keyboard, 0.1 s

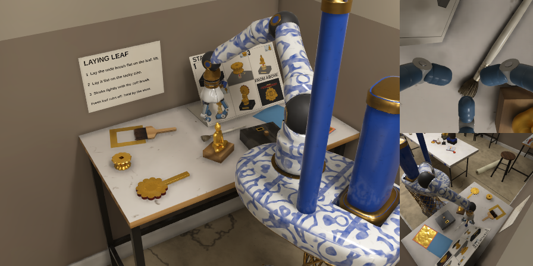R 27 894 1476, 0 100 1, 44 1 -90, 32, tips 0 -24 132, 20 12 132, -21 12 133. Base. Camera 1763, -1 55 84, 100 3 0

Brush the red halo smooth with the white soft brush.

> d13 f7 s1 q1
